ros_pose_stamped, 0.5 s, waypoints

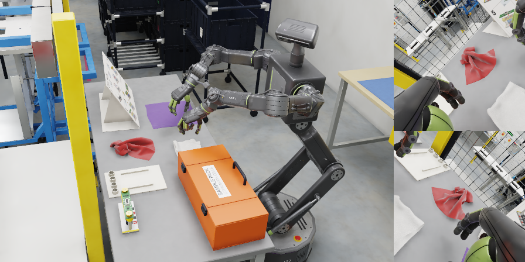R 550 -109 143, 4 1 -100, 96 28 4, 44, tips 15 17 124, 24 76 125, 6 76 125, -10 40 66, -22 39 59. L 551 111 167, 3 -2 -100, -97 26 -3, 44, tips 15 -18 125, 23 -76 126, 7 -76 126, -10 -40 66, -22 -39 59. Base. Camera 965 1702 1257, -22 -80 -55, -97 25 3
right_pose: {position: {x: 0.5503, y: -0.1087, z: 0.1426}, orientation: {x: 0.602, y: 0.798, z: 0.015, w: 0.015}}
right_gripper: {position: 0.0440}
right_thumb: {thumb_x: 0.0148, thumb_y: 0.0173, thumb_z: 0.1245}
right_index: {index_x: 0.0240, index_y: 0.0763, index_z: 0.1253}
right_middle: {middle_x: 0.0063, middle_y: 0.0764, middle_z: 0.1254}
right_ring: {ring_x: -0.0099, ring_y: 0.0401, ring_z: 0.0657}
right_little: {little_x: -0.0217, little_y: 0.0395, little_z: 0.0591}
left_pose: {position: {x: 0.5515, y: 0.1110, z: 0.1670}, orientation: {x: -0.610, y: 0.792, z: -0.018, w: 0.004}}
left_gripper: {position: 0.0437}
left_thumb: {thumb_x: 0.0145, thumb_y: -0.0177, thumb_z: 0.1246}
left_index: {index_x: 0.0235, index_y: -0.0762, index_z: 0.1258}
left_middle: {middle_x: 0.0065, middle_y: -0.0764, middle_z: 0.1255}
left_ring: {ring_x: -0.0098, ring_y: -0.0404, ring_z: 0.0659}
left_little: {little_x: -0.0217, little_y: -0.0395, little_z: 0.0595}
base: {forward: 0.0000, left: 0.0000, turn_left: 0.000}

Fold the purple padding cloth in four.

right_pose: {position: {x: 0.5505, y: -0.1139, z: 0.1425}, orientation: {x: 0.602, y: 0.798, z: 0.017, w: 0.013}}
right_gripper: {position: 0.0436}
right_thumb: {thumb_x: 0.0146, thumb_y: 0.0171, thumb_z: 0.1244}
right_index: {index_x: 0.0239, index_y: 0.0748, index_z: 0.1253}
right_middle: {middle_x: 0.0063, middle_y: 0.0749, middle_z: 0.1253}
right_ring: {ring_x: -0.0099, ring_y: 0.0400, ring_z: 0.0657}
right_little: {little_x: -0.0213, little_y: 0.0397, little_z: 0.0587}
left_pose: {position: {x: 0.5514, y: 0.1056, z: 0.1677}, orientation: {x: -0.608, y: 0.794, z: -0.016, w: 0.006}}
left_gripper: {position: 0.0440}
left_thumb: {thumb_x: 0.0148, thumb_y: -0.0181, thumb_z: 0.1247}
left_index: {index_x: 0.0234, index_y: -0.0755, index_z: 0.1258}
left_middle: {middle_x: 0.0065, middle_y: -0.0762, middle_z: 0.1255}
left_ring: {ring_x: -0.0098, ring_y: -0.0404, ring_z: 0.0660}
left_little: {little_x: -0.0215, little_y: -0.0395, little_z: 0.0596}
base: {forward: 0.0000, left: -0.1010, turn_left: 0.000}
